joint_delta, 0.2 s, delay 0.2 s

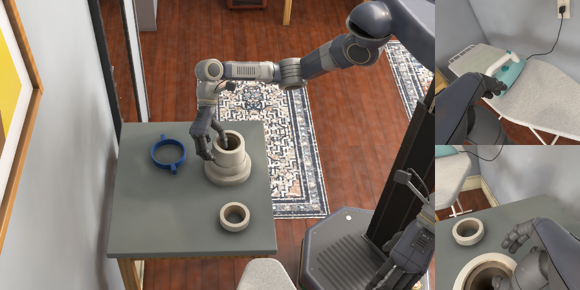R joints 64 45 -47 77 76 -87 -13, 504 -312 119, -16 53 -83, 96 26 -2, 42, tips 15 18 124, 23 75 125, 6 75 125, -10 40 64, -22 39 59. L joints 63 74 -54 116 52 -96 66, 496 277 313, 25 -23 -94, -87 -47 -12, 96, tips 15 12 123, 21 -106 124, 4 -106 125, -13 -107 122, -28 -104 102. Torso joints 617. Base. Camera 1091 533 1358, -37 -53 -76, -82 57 0

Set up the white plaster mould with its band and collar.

R435624506412504435574491t500504500i501495500m500496500r500500502l500500500 L500500500499500500500500 B500500500
